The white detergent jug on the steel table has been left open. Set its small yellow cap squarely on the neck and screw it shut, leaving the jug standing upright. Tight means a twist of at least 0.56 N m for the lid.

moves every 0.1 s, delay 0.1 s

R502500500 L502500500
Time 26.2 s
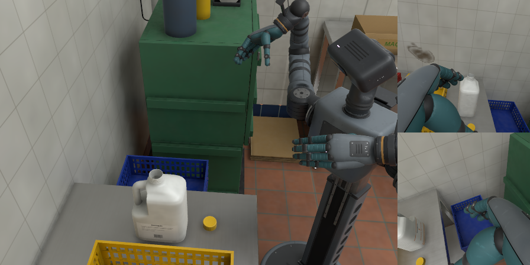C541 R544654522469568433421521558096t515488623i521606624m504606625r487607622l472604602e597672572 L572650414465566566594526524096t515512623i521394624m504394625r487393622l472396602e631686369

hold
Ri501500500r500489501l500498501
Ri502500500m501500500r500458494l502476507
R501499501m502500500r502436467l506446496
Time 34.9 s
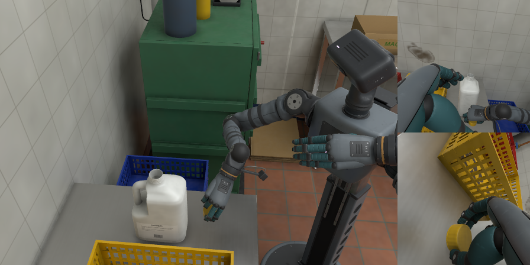C541 R510741441460591509478500402040t515520624i524574625m507575626r490540558l479540553e530718522 L572650414465566566594526524096t515512623i521394624m504394625r487393622l472396602e631686369

R498437501500490500500t502526493i499488498m499486496r499501499l500501499
R497437501500490500500t503529491i499486497m500485495l500501499
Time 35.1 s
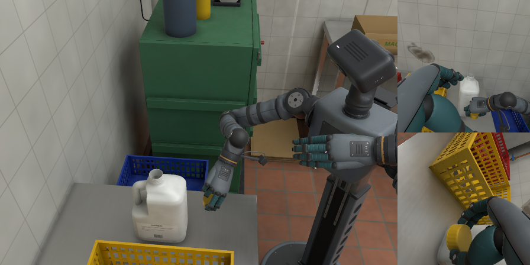C541 R510727441459591505487500401040t515520624i523574625m506575625r490541557l478541552e527712519 L572650414465566566594526524096t515512623i521394624m504394625r487393622l472396602e631686369

R496437501501490500500t502527493i499487498r500501499
R492437501500490500500t502523494i499489498m500487496r500501499
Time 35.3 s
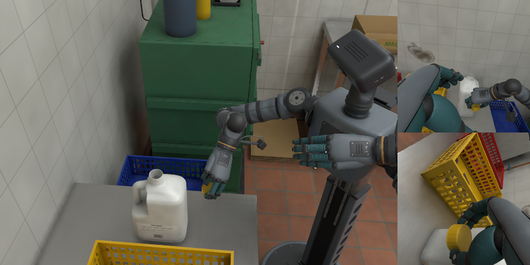C541 R509713441459591502494500400039t516520624i524574625m506575625r490541557l478541551e523706515 L572650414465566566594526524096t515512623i521394624m504394625r487393622l472396602e631686369

R487440501500490500500t502526493i498488498m500486496r500502499
R475447500500490500500t502529492i498487497m499485495
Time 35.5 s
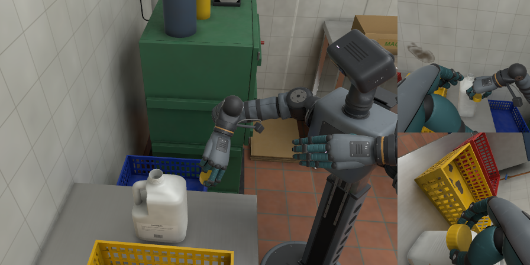C541 R506699441459591499502500400040t515520624i524574625m506575625r490542556l478542551e521698510 L572650414465566566594526524096t515512623i521394624m504394625r487393622l472396602e631686369

R463456499500490500500t503531491i498486497m499484495
R452475499500490500500
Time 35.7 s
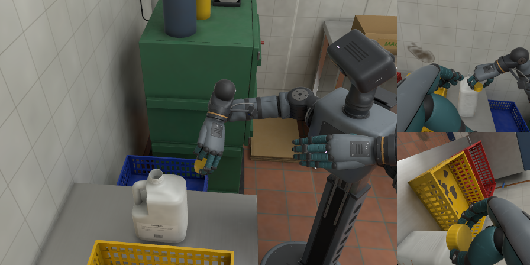C541 R499688441460591496510500401040t515520624i523574625m506575625r490543556l478542551e520691506 L572650414465566566594526524096t515512623i521394624m504394625r487393622l472396602e631686369

R445493499500491500500m500484495
R448504499500493501500
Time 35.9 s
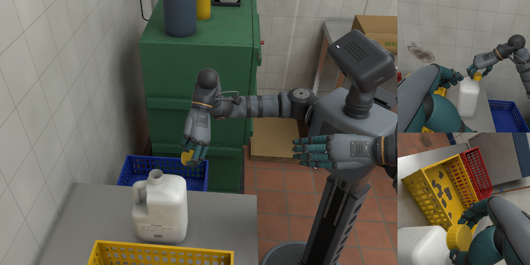C541 R488683440461592493518500402039t516520624i523574625m505575625r490543556l478542551e520686503 L572650414465566566594526524096t515512623i521394624m504394625r487393622l472396602e631686369

R457507499500494502500
R471506499
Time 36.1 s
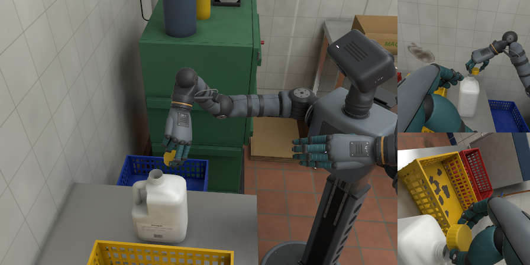C541 R479684440462592491522500403039t516520624i523574625m506575625r490543556l478542551e520684501 L571650414465566566594526524096t515512623i521394624m504394625r487393622l472396602e631686369

R482505500500500501500
R491503500t502528492i499487497m500485495
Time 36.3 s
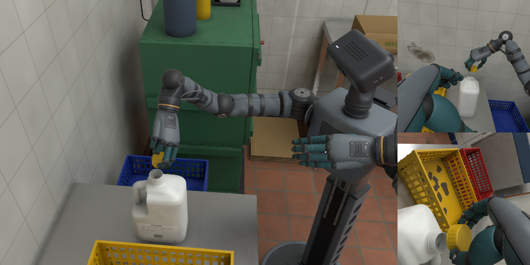C541 R471685440461592490525500403039t516520624i523574625m506575625r490543556l478542551e520681498 L571650414465566566594526524096t515512623i521394624m504394625r487393622l472396602e631686369

R498502501t501521495i499490498m500488497
hold
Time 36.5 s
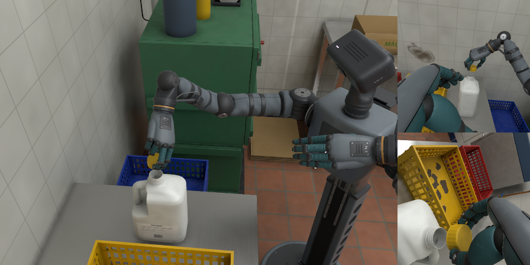C541 R470686440461592490525500403039t515520624i523574625m506575625r490543556l478542551e520680498 L572650414465566566594526524096t515512623i521394624m504394625r487393622l472396602e631686369

Rt501522495
hold
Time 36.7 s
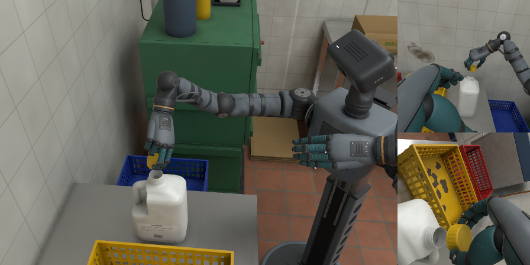C541 R470686440461591490525500403040t515519624i523574625m506575626r490543556l478542551e520681498 L572650414465566566594526524096t515512623i521394624m504394625r487393622l472396602e631686369

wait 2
R503500500
hold
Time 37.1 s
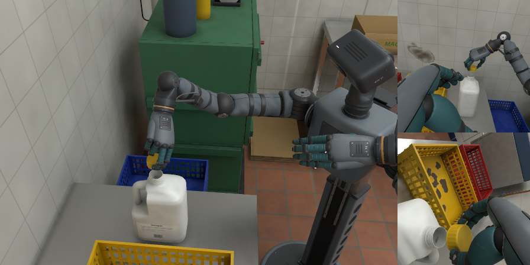C541 R470686440461591490525500403040t515519624i523574625m506575626r490543556l478542551e520681498 L572650414465566566594526524096t515512623i521394624m504394625r487393622l472396602e631686369

hold
hold
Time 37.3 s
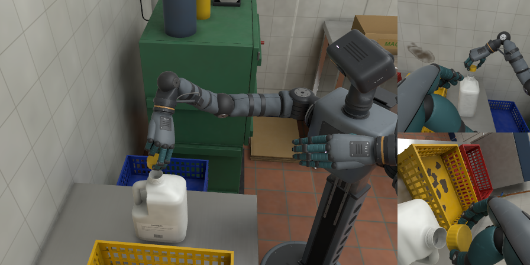C541 R470686440461591490525500403040t515519624i523574625m506575626r490543556l478542551e520681498 L572650414465566566594526524096t515512623i521394624m504394625r487393622l472396602e631686369

R503503503496499503500
R504508505493498506500
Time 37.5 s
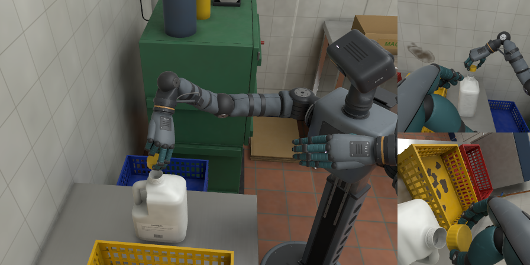C541 R470687440459590488525498403040t515519624i523574625m506575626r490543556l478542551e520683500 L572650414465566566594526524096t515512623i521394624m504394625r487393622l472396602e631686369

R505512506491496508500
R505514506489495509500
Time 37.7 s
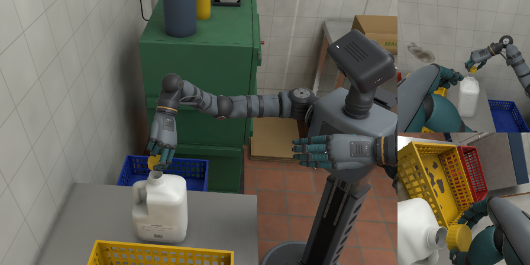C541 R471689441454587481528494404040t515519624i523574625m506575626r490543556l478542551e520690505 L572650414465566566594526524096t515512623i521394624m504394625r487393622l472396602e631686369

R505515505488496509500
R504515504488496509500
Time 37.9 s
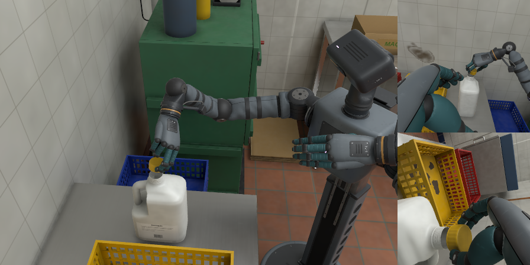C541 R471692441449581472532487406040t515519624i523574625m506575626r490543556l478542551e521697511 L572650414465566566594526524096t515512623i521394624m504394625r487393622l472396602e631686369

R503513502493497506500
R501509500498499502500
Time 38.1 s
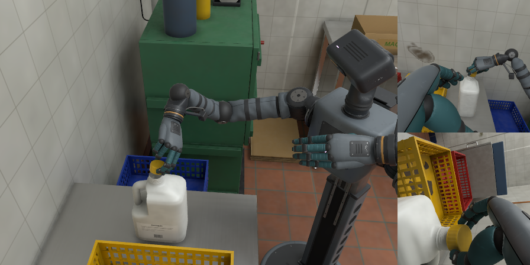C541 R471695442445576465535483408040t515519624i523574625m506575626r490543556l478542551e522702515 L572650414465566566594526524096t515512623i521394624m504394625r487393622l472396602e631686369

R500505498
R500503497
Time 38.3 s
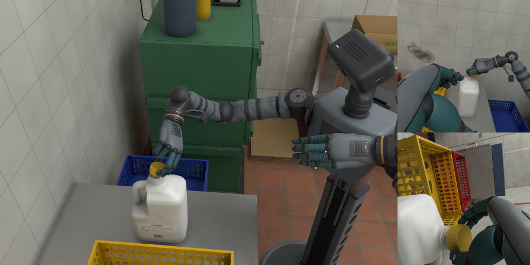C541 R471697441445576465535483408040t515519624i523574625m506575626r490543556l478542551e522703515 L571650414465566566594526524096t515512623i521394624m504394625r487393622l472396602e631686369

R500502497501500499500
R499501497502500498500
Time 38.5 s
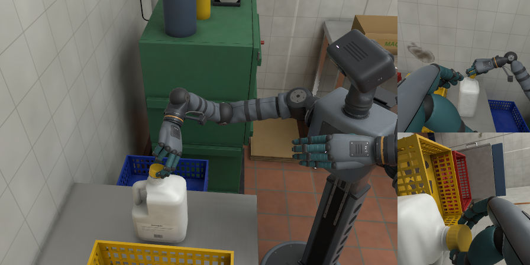C541 R471697441445576465535483408040t515519624i523574625m506575626r490543556l478542551e522703515 L571650414465566566594526524096t515512623i521394624m504394625r487393622l472396602e631686369

R499500497505500496500
R499499497509500493500
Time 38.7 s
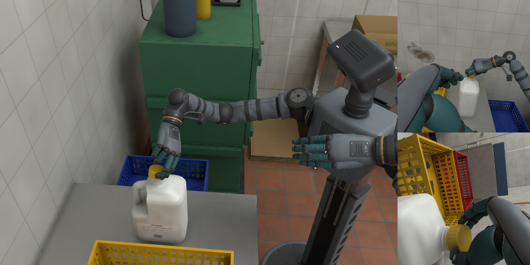C541 R470698440448579468534485407040t515519624i523574625m506575626r490543556l478542551e521701512 L571650414465566566594526524096t515512623i521394624m504394625r487393622l472396602e631686369

R499500496512500491500
R499502497513500490500t502524494m500488496
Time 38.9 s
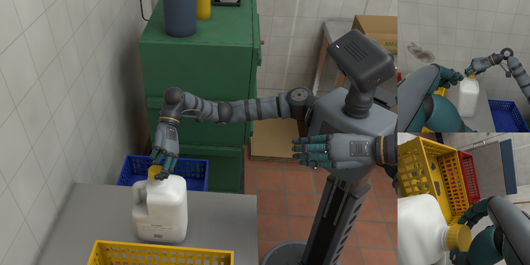C541 R470698439454585476534491406040t515519624i523574625m506575626r490543556l478542551e520696507 L572650414465566566594526524096t515512623i521394624m504394625r487393622l472396602e631686369

R500503498511500492500
R501504500507500495500t502527493i499488498m500486496
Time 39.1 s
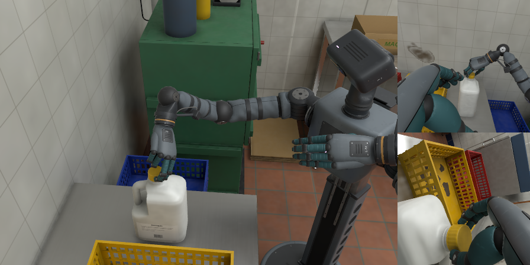C541 R469699439459589482533496406040t515519624i523574625m506575626r490543556l478542551e520693504 L571650414465566566594526524096t515512623i521394624m504394625r487393622l472396602e631686369

R502504501t502522495i499491499m500489497
R502504501
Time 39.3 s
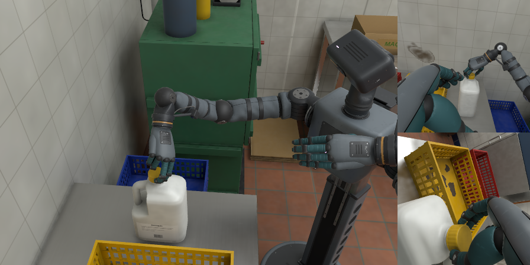C541 R469700439462591486533499406040t515519624i524574625m506575626r490543556l478542551e520690501 L571650414465566566594526524096t515512623i521394624m504394625r487393622l472396602e631686369

hold
Rt502525494i499489498m500487496
